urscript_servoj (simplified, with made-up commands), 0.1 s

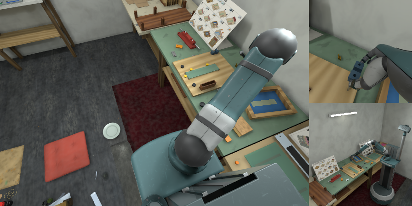R joints 63 49 90 -2 36, 403 -599 84, 41 -2 -91, -2 -100 1, 34, tips 15 14 124, 15 80 126, 6 45 63. Torso joints 695. Base. Camera 3 150 766, 47 -18 -87, -35 -94 0
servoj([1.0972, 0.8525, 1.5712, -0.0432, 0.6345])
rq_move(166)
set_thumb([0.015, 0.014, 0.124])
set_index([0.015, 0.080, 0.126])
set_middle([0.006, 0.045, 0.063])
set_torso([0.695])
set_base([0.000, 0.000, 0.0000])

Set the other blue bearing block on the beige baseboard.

servoj([1.0860, 0.8686, 1.5931, -0.0783, 0.6349])
rq_move(207)
set_thumb([0.016, 0.025, 0.123])
set_index([0.016, 0.068, 0.125])
set_middle([0.007, 0.045, 0.063])
set_base([0.000, 0.000, 0.0002])
